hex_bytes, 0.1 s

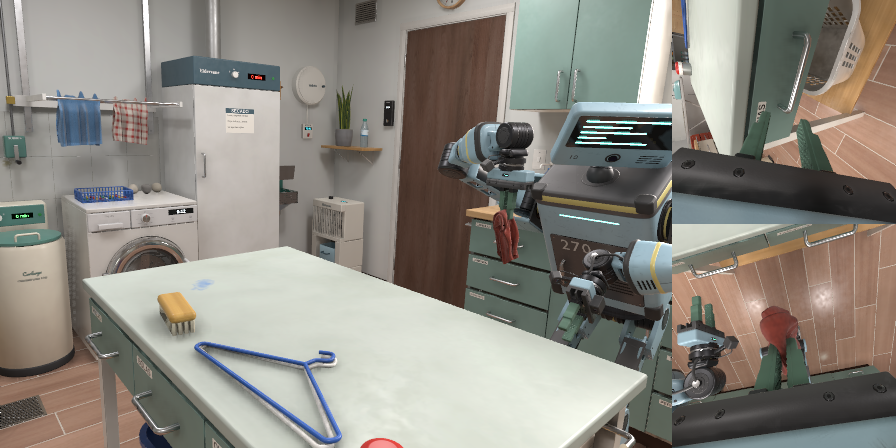R 464 215 1277, 0 100 1, -64 -1 77, 8. L 560 457 1074, -59 62 -51, 48 79 39, 34. Base. Camera 1300, 1 20 98, 100 -3 0

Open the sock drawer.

800800800800800800EBD85183F8958378027F8B0A800800800
